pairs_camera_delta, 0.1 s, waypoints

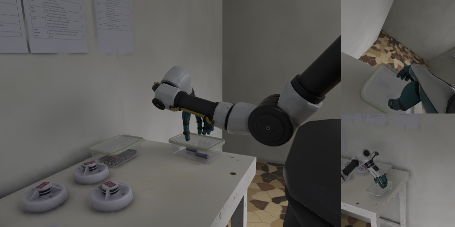R 82 71 893, 4 97 22, 65 -20 73, 65, tips 15 9 125, 21 88 126, 4 90 125, -13 93 122, -27 95 107. Camera 344, -4 -98 -22

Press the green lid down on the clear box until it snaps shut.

position x=+2 y=+8 z=+1 grip=+11 thumb thumb_x=+0 thumb_y=-8 thumb_z=-1 index index_x=+0 index_y=+5 index_z=-1 middle middle_x=+0 middle_y=+2 middle_z=+0 ring ring_x=+0 ring_y=+0 ring_z=+0 little little_x=+0 little_y=+0 little_z=+0
